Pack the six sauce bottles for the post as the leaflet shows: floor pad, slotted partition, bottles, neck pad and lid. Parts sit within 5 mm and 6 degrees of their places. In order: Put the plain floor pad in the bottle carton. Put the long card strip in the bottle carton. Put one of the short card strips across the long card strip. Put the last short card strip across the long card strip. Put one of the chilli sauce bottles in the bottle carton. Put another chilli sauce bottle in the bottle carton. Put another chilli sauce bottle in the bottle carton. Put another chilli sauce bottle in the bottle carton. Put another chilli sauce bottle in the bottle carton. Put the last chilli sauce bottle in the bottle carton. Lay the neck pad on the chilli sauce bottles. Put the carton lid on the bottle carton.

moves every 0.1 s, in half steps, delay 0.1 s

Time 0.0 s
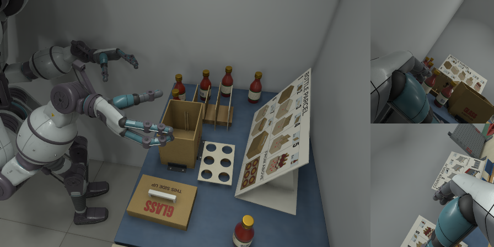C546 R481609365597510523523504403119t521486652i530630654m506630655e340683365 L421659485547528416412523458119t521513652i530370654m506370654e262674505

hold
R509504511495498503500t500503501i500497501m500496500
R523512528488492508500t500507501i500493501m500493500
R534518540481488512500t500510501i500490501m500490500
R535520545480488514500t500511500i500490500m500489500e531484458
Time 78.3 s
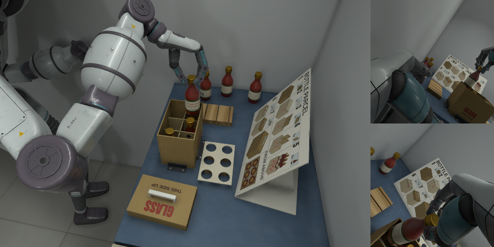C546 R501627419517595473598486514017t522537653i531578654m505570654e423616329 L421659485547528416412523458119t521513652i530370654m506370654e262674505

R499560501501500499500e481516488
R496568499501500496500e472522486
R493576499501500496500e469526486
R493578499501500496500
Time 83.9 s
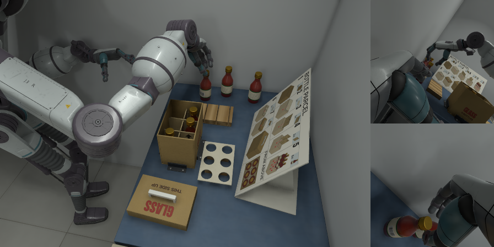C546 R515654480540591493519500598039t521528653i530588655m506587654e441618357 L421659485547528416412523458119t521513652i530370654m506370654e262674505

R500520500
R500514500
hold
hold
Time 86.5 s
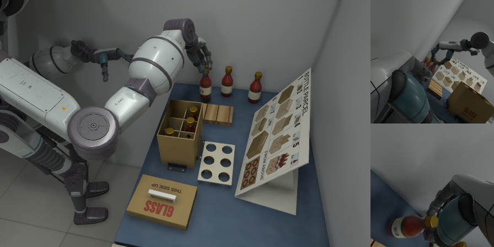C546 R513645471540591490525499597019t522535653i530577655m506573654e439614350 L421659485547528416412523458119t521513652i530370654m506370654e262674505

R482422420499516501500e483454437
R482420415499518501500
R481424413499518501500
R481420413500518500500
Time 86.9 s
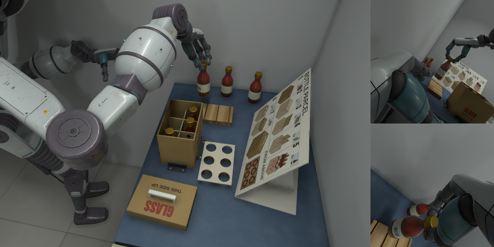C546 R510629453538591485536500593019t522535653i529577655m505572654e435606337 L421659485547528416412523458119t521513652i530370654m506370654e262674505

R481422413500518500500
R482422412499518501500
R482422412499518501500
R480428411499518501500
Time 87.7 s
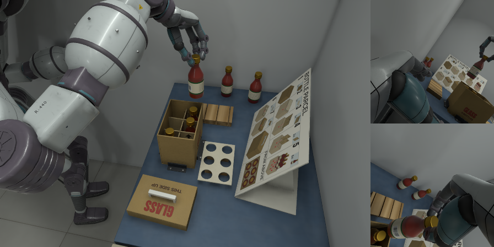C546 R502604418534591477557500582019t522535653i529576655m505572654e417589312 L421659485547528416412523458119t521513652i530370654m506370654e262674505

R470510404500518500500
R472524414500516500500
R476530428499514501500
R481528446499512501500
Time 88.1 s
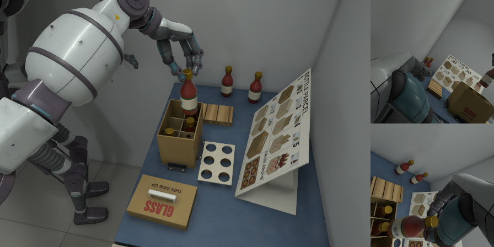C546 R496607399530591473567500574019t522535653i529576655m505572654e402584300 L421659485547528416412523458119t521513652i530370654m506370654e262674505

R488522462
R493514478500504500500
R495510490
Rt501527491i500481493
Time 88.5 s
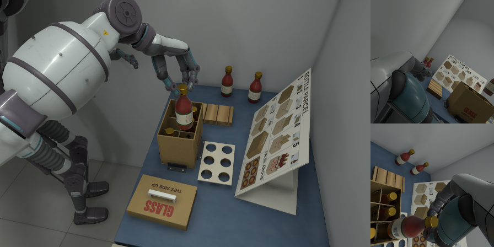C546 R494611392529592472571500571019t522535653i529576655m505572654e396582296 L421659485547528416412523458119t521513652i530370654m506370654e262674505

R500500500
hold
hold
hold
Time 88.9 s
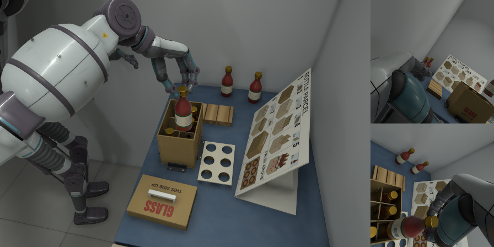C546 R494612392529592472571500571019t521535653i530576655m505572654e396582296 L421659485547528416412523458119t521513652i530370654m506370654e262674505

R503520500501500499500
R504544498504500498500
R505558494
R507552493503500500500
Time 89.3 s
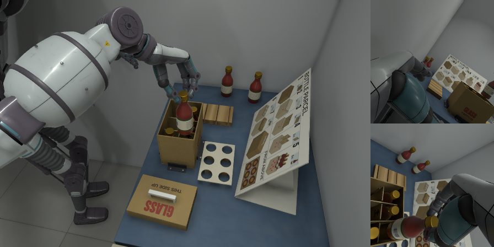C546 R495619391529592473571498571019t521535653i530576655m505572655e394583295 L421659485547528416412523458119t521513652i530370654m506370654e262674505

R504550496
R503550497
R500556500
R497562500500500497500
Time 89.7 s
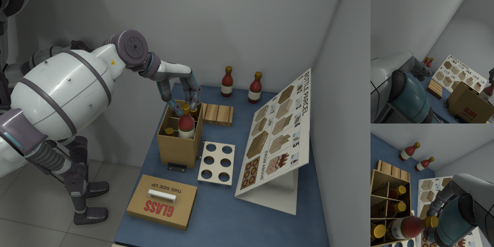C546 R496630390529592474571498571019t521535653i530576655m505572655e392585295 L421659485547528416412523458119t521513652i530370654m506370654e262674505

R495572503498500496500
R493576502497500495500
R495576503
R496568502498500496500e499512501
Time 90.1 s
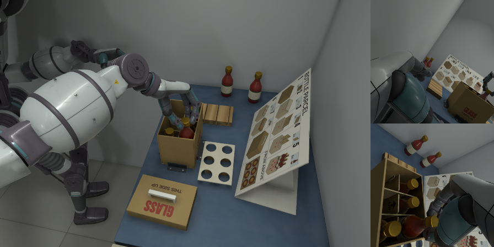C546 R495648391531591472571497571019t521535653i530576655m505572655e391589295 L421659485547528416412523458119t521513652i530370654m506370654e262674505

R497550503
R499532501
R497516500
hold
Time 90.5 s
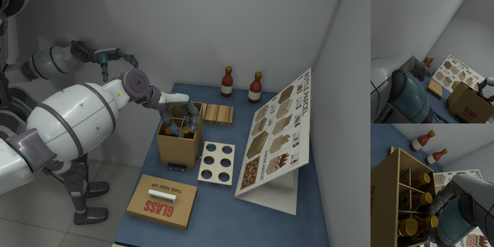C546 R494654391532590472571497571019t521535653i530577655m505572655e391590295 L421659485547528416412523458119t521513652i530370654m506370654e262674505

R500498500
hold
hold
hold
hold
R501496499
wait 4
Rt500513497i500490497m501496498
Rt499500500i500499500m500499500
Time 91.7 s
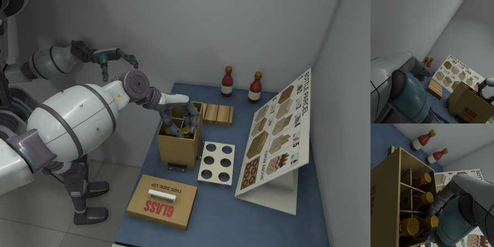C546 R495654391532591472571496571019t521535653i530577655m505572655e391590295 L421659485547528416412523458119t521513652i530370654m506370654e262674505

Rt500499500i500501500m500501500
hold
Rt499499500i500500499m500502500
Ri500501500m500502500
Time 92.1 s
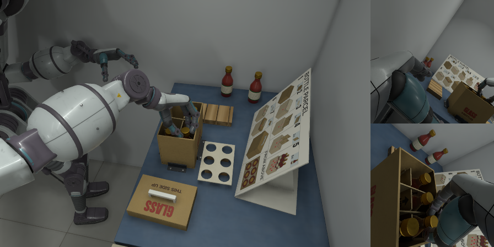C546 R495654391532591472571497571022t522534653i530579655m505573655e391590295 L421659485547528416412523458119t521513652i530370654m506370654e262674505

Rt498494500i500505500m500507500
Rt498493500i499506499m500512500
Rt498493500m500514500
Rt498492501i500501500m500515502
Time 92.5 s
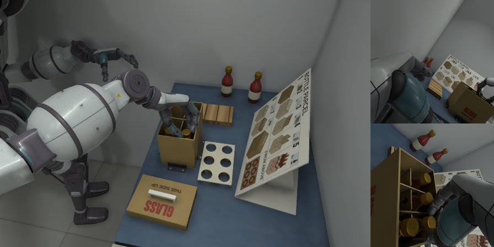C546 R495653391533590472571496571030t523533652i529585654m506581652e391590295 L421659485547528416412523458119t521513652i530370654m506370654e262674505

R501488499i500499500m500511502
R503460500t498499501m500504502
R518448516499496501500t499505499i500498499m500499500
R541460544500492503500t501514497i500494498m500493499
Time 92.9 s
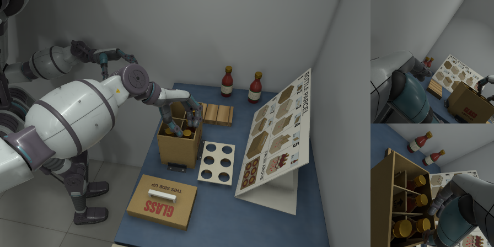C546 R496647392533590472570496571033t521531653i530583654m506586654e392589296 L421659485547528416412523458119t521513652i530370654m506370654e262674505

R564480570501490501500t502519495i500490497m500493498
R576494580501488501500t500497501i500501501m500499501
R577502582501488501500t499495502i500503502m500501501e582546567
R576502580500488500500t499489503i500506502e579538570
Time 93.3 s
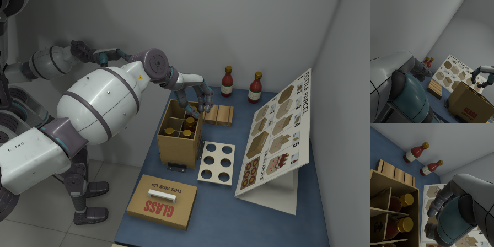C546 R512645410533591476563497577024t522537652i530581654m506582654e408600308 L421659485547528416412523458119t521513652i530370654m506370654e262674505

R574500579501488499500e575532572
R574504579503488500500m500501500
R576504578503488500500
R577502579500488500500t500499500
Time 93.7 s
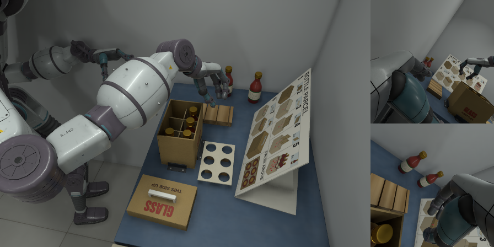C546 R526645424534592480557496582029t521534653i530583655m506583654e424606323 L421659485547528417412523458119t521513652i530370654m506370654e262674505

R576502580501490499500
R573502581501490499500
R574502579501488499500
R576502578503488500500e556498587
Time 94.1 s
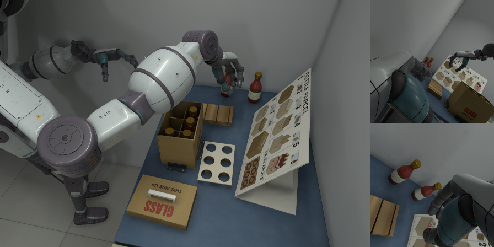C546 R541645441535592483551497586030t521533653i530583655m506583654e437609342 L421659485547528417412523458119t521513652i530370654m506370654e262674505

R577504579503488500500
R577502579501488499500
R570504575501488499500
R562502566501490499500
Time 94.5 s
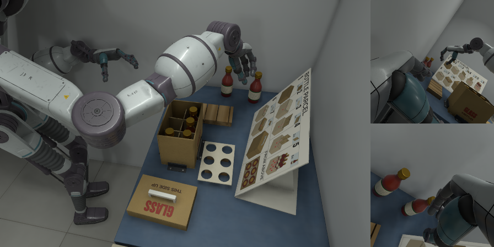C546 R557646458536592487543496590030t521533653i530583655m506583654e447608362 L421659485547528417412523458119t521513652i530370654m506370654e262674505

R554500553501492499500
R548502548501494499500
R547502544501494499500
R544502544501494499500
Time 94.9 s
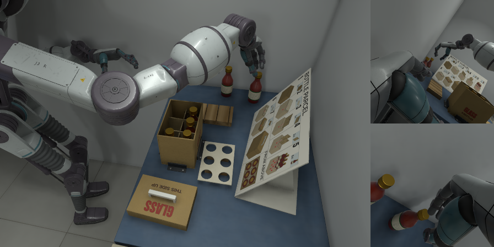C546 R567646469536593490538496592030t521533653i530583655m506583654e453606378 L421659485547528416412523458119t521513652i530370654m506370654e262674505

R533502535501496499500
R517500517501498499500
hold
hold
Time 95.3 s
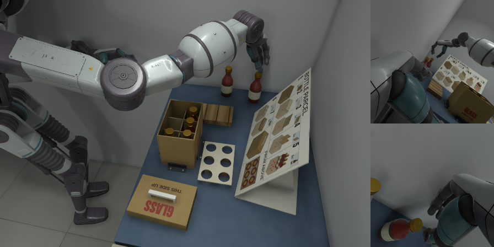C546 R572646473537593491536495593030t521533653i530583655m506583654e455604386 L421659485547528416412523458119t521513652i530370654m506370654e262674505

hold
hold
R500502503
R502502504
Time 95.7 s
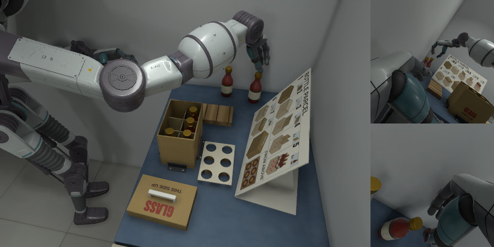C546 R572647473537593491536495593030t521533653i530583655m506583654e455604385 L421659485547528416412523458119t521513652i530370654m506370654e262674505

hold
hold
hold
R496516502t500496500i500504500m500504500
R493530502i500505500
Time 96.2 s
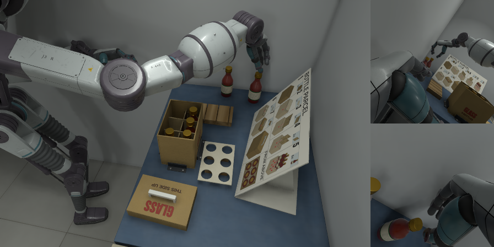C546 R572647474537593491536495593030t521533653i530583655m506584654e455605386 L421659485547528416412523458119t521513652i530370654m506370654e262674505

R493536502t500496500
R496526502e497506497
R497524500
R499524499
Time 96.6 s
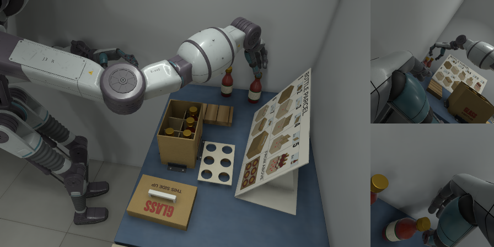C546 R571653474537593491536495593039t521529653i530588655m506587654e454607385 L421659485547528416412523458119t521513652i530370654m506370654e262674505

R500524500
R500520500
R500512500
hold
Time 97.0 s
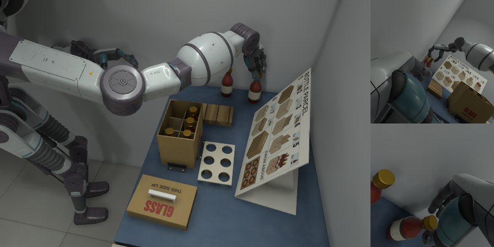C546 R570658474537593491536495593039t521528653i530588655m506587654e453609386 L421659485547528416412523458119t521513652i530370654m506370654e262674505

hold
hold
hold
hold
hold
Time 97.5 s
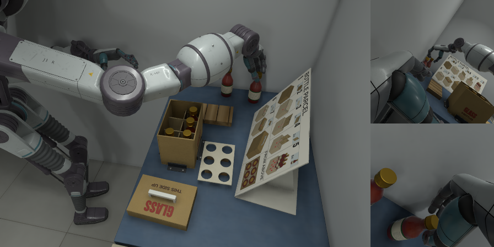C546 R570658474537593491536495593039t521529653i530588655m506587654e453609386 L421659485547528416412523458119t521513652i530370654m506370654e262674505

hold
Rt500504500i500497500m500497500
Rt500506500i500495500m500496500
Rm500496500
Rt500504500i500495500m500496500
Rt500503500i500495500m500496500
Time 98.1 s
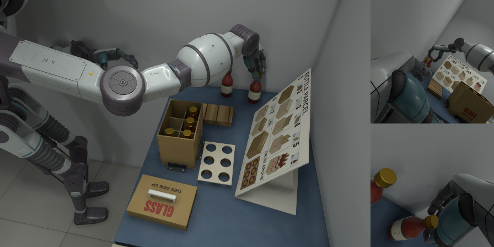C546 R570658474537593491536495593028t521534653i530582655m506583654e453609386 L421659485547528416412523458119t521513652i530370654m506370654e262674505

Rt500503500i500495500m500496500
Rt500498500i500495500m500496500
Ri501500500m500496500
R500500500i500501500m500495500
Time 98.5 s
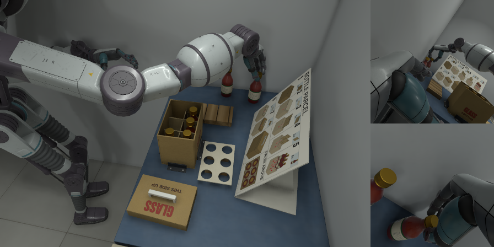C546 R570658474537593491536495593025t521533653i530579655m506578654e453609386 L421659485547528416412523458119t521513652i530370654m506370654e262674505

Rm500495500
Rm500495500
Rt501505499i500496499m500500499
Rt501513498i500491498m500499499
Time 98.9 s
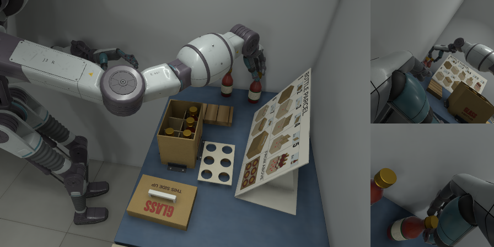C546 R570658474537593491536495593024t521533653i530579655m506574655e453609386 L421659485547528416412523458119t521513652i530370654m506370654e262674505

Rt501514497i500491497m500498498
R497494497t501514497i500490497m500495498
R494482495t501516496i500488497
R485466490t501517495i499488496m501495498
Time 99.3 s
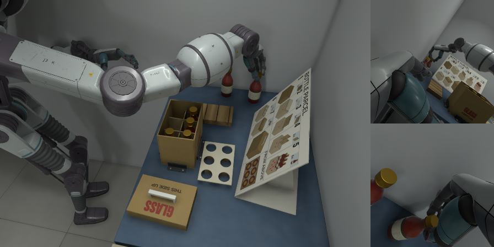C546 R570657473537593491536495593020t521536653i530578655m505574654e453609385 L421659485547528416412523458119t521513652i530370654m506370654e262674505

R475452483t502520494i499486495m501494497
R461442471t502522493i499485494
R451434462t502524492i500483494m500493497
R439428454
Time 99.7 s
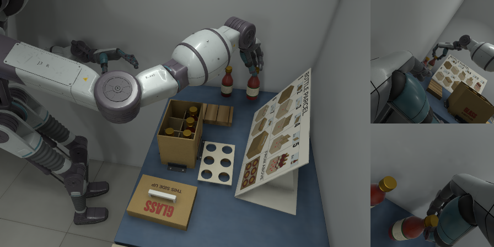C546 R563646468537592491536494593019t521536653i530578654m506574653e451607373 L421659485547528416412523458119t521513652i530370654m506370654e262674505

R430430446499498501500e479478409
R426432442e473476407
R424432441e470478410
R421434441e466480414
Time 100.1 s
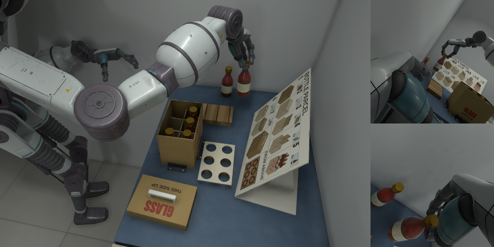C546 R548632457538592491536495593018t521537653i531578654m506573653e446603354 L421659485547528416412523458119t521513652i530370654m506370654e262674505

R420438440e464478417
R420438440e460474419
R418442438e457474422
R417446437e454476422
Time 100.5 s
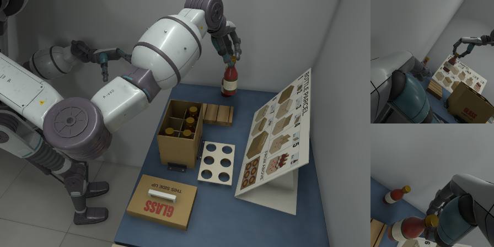C546 R532620444538592491536495593018t521537653i531578654m506574654e437599337 L421659485547528416412523458119t521513652i530370654m506370654e262674505

R415450436e449474422
R414456434e444472424
R414458434e439470424
R411470435e433472422
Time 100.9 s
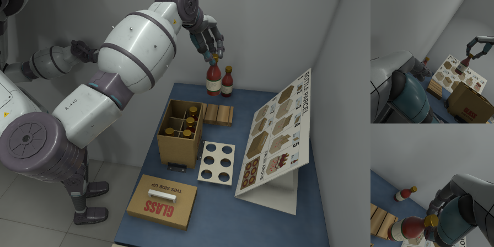C546 R512610429538592491536495593018t521537653i531578654m506574653e426593321 L421659485547528416412523458119t521513652i530370654m506370654e262674505

R411478432e424470422
R409486430e416468423
R412494433e409464425
R420508440
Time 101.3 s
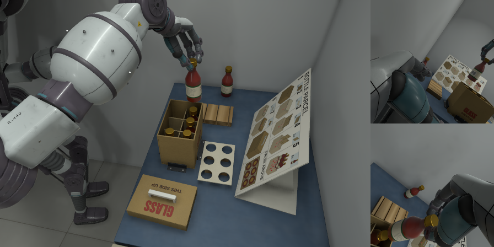C546 R494608415538592491536495593018t521537653i531578654m506574654e409587305 L421659485547528416412523458119t521513652i530370654m506370654e262674505

R433512449t504524492i498482494
R449512461
R463512472
R478510483
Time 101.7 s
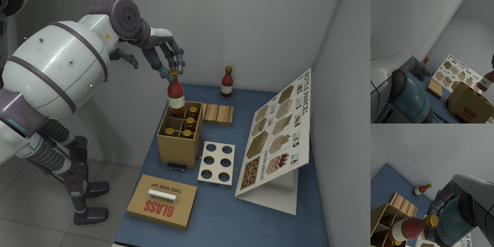C546 R485610408537592491536495593018t522537653i530578655m505573653e395581296 L421659485547528416412523458119t521513652i530370654m506370654e262674505

R491508492
hold
hold
R500498500
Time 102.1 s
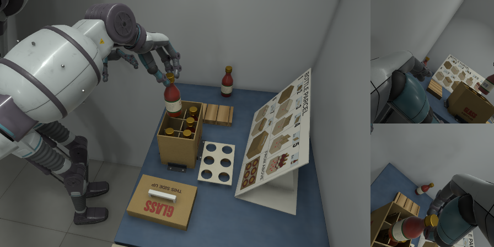C546 R484612407537593491535495593018t522537653i530578655m505573653e393580295 L421659485547528416412523458119t521513652i530370654m506370654e262674505

hold
hold
R501520499502500504500
R503542500505500507500
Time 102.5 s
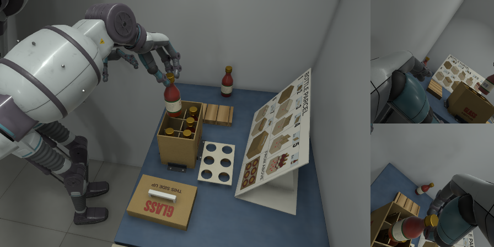C546 R484614407535593492536495593018t522537653i530578655m505573653e393580295 L421659485547528416412523458119t521513652i530370654m506370654e262674505

R500558500503500505500
R496556499
R494554500
R496552502
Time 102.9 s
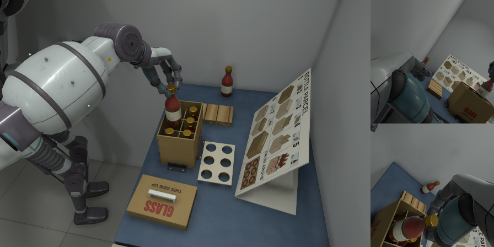C546 R484625407533594493536494593018t522537653i530578655m505573653e391582294 L421659485547528416412523458119t521513652i530370654m506370654e262674505

R499558501t502523492
R500566500
R500576500
R500582500
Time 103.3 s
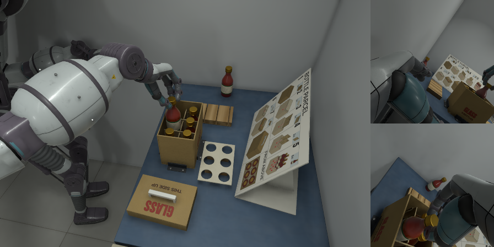C546 R484639407533594493536494593018t522537653i530578655m505573653e391585294 L421659485547528416412523458119t521513652i530370654m506370654e262674505

R500580500501500501500
R501572499
R500552500e504510504
R500536500
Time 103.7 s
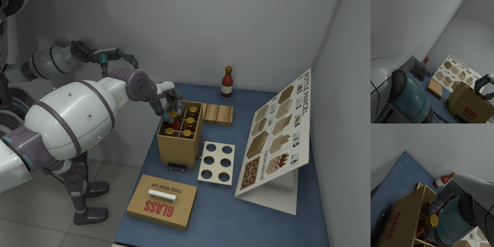C546 R484654407532594493536494593018t521537652i530578655m505573653e391589295 L421659485547528416412523458119t521513652i530370654m506370654e262674505

R500516500
hold
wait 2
R500500500t501512497i500490497m500497499
Rt501500500i500499500m500499500
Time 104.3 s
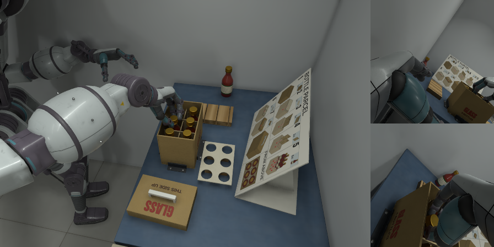C546 R484656407533594494536494593019t521537652i530578655m505573653e391590295 L421659485547528416412523458119t521513652i530370654m506370654e262674505

Rt500499500i500501500m500501500
hold
Rt500500499i500501500m500502500
Ri500501500
Rt500497500i500504500m500504500
